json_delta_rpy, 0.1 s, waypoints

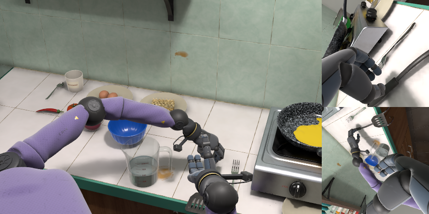R 532 -10 388, 27 89 35, -7 39 -92, 83, tips 17 -11 104, 26 92 107, 7 92 107. L 741 271 63, 21 15 -97, -78 63 -7, 17, tips 18 -27 104, 26 -59 106, 7 -59 106. Camera 56 -820 1181, 34 74 -57, 90 -44 -3

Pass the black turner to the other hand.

{"right": {"position": {"x": 0.0, "y": 0.3, "z": -0.1}, "rotation": {"roll": 0.1, "pitch": -0.4, "yaw": -0.2}}, "left": {"position": {"x": -0.1, "y": 0.3, "z": -8.0}, "rotation": {"roll": 0.5, "pitch": -0.1, "yaw": 0.0}, "grip": 0.35, "thumb": {"thumb_x": -1.2, "thumb_y": 8.6, "thumb_z": 1.0}, "index": {"index_x": 0.0, "index_y": -3.0, "index_z": 0.7}, "middle": {"middle_x": 0.0, "middle_y": -3.0, "middle_z": 0.7}}}
